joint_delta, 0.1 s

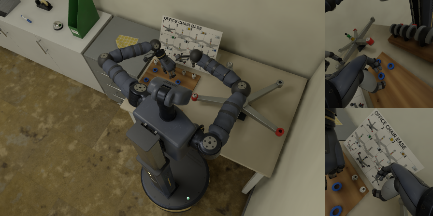R joints 94 -5 -91 81 -116 66 -125, 511 207 940, 0 0 -100, 80 61 0, 34, tips 15 22 124, 24 71 126, 7 71 125, -10 40 66, -22 39 60. L joints 65 83 -73 113 120 -71 -73, 380 312 871, 0 0 -100, 9 100 0, 35, tips 15 -22 124, 24 -72 125, 6 -72 126, -10 -40 66, -21 -40 59. Torso joints 617. Base. Camera -302 -423 2300, 29 37 -88, 65 -76 -11

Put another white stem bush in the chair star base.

R452499468500448471521499t500500500i500499500m500500500r500500500l501500500 L501500501500501498501501t499500500i500500500m500500500r500500500l500500499 T499 B500500500
